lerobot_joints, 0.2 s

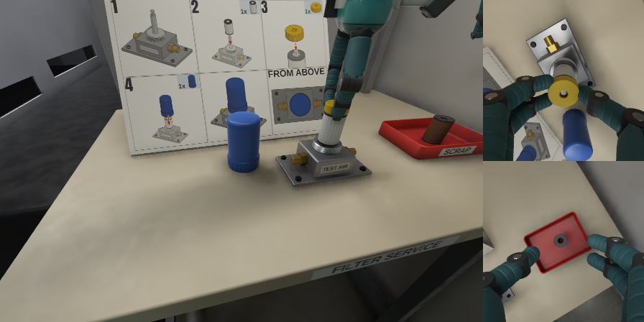R joints 67 78 -40 98 -107 87 -40, 553 -394 201, 37 -11 -92, -28 -96 1, 52, tips 0 -35 145, 12 34 147, -12 34 146. L joints 99 4 -65 52 80 -93 49, 487 -139 113, 0 0 -100, -95 30 0, 24, tips 0 22 144, 12 -18 145, -12 -18 145. Torso joints 471. Base. Head 0 35. Camera 195 0 219, 82 0 -58, 0 -100 0
{"right_j1.pos": 67.2, "right_j2.pos": 77.7, "right_j3.pos": -40.4, "right_j4.pos": 98.1, "right_j5.pos": -107.3, "right_j6.pos": 87.2, "right_j7.pos": -39.8, "right_grip.pos": 41, "right_thumb_x.pos": 0.0, "right_thumb_y.pos": -34.8, "right_thumb_z.pos": 145.1, "right_index_x.pos": 11.5, "right_index_y.pos": 33.8, "right_index_z.pos": 146.6, "right_middle_x.pos": -11.5, "right_middle_y.pos": 34.0, "right_middle_z.pos": 146.4, "left_j1.pos": 99.3, "left_j2.pos": 4.1, "left_j3.pos": -65.4, "left_j4.pos": 52.0, "left_j5.pos": 79.8, "left_j6.pos": -93.0, "left_j7.pos": 49.3, "left_grip.pos": 19, "left_thumb_x.pos": 0.0, "left_thumb_y.pos": 22.4, "left_thumb_z.pos": 144.1, "left_index_x.pos": 11.5, "left_index_y.pos": -18.3, "left_index_z.pos": 144.8, "left_middle_x.pos": -11.5, "left_middle_y.pos": -18.2, "left_middle_z.pos": 144.9, "t1.pos": 471.3, "forward.pos": 0.0, "left.pos": 0.0, "turn_left.pos": 0.0, "pan.pos": 0.0, "tilt.pos": 35.4}

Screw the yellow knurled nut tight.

{"right_j1.pos": 67.2, "right_j2.pos": 77.6, "right_j3.pos": -40.5, "right_j4.pos": 98.0, "right_j5.pos": -107.3, "right_j6.pos": 87.2, "right_j7.pos": -39.9, "right_grip.pos": 41, "right_thumb_x.pos": 0.0, "right_thumb_y.pos": -35.0, "right_thumb_z.pos": 145.1, "right_index_x.pos": 11.5, "right_index_y.pos": 34.0, "right_index_z.pos": 146.5, "right_middle_x.pos": -11.5, "right_middle_y.pos": 34.1, "right_middle_z.pos": 146.3, "left_j1.pos": 99.6, "left_j2.pos": 4.0, "left_j3.pos": -65.5, "left_j4.pos": 51.0, "left_j5.pos": 80.1, "left_j6.pos": -92.8, "left_j7.pos": 22.6, "left_grip.pos": 7, "left_thumb_x.pos": 0.0, "left_thumb_y.pos": -4.3, "left_thumb_z.pos": 132.1, "left_index_x.pos": 11.5, "left_index_y.pos": -0.1, "left_index_z.pos": 137.7, "left_middle_x.pos": -11.5, "left_middle_y.pos": -1.0, "left_middle_z.pos": 138.1, "t1.pos": 471.4, "forward.pos": 0.0, "left.pos": -0.1, "turn_left.pos": 0.0, "pan.pos": -0.1, "tilt.pos": 35.4}
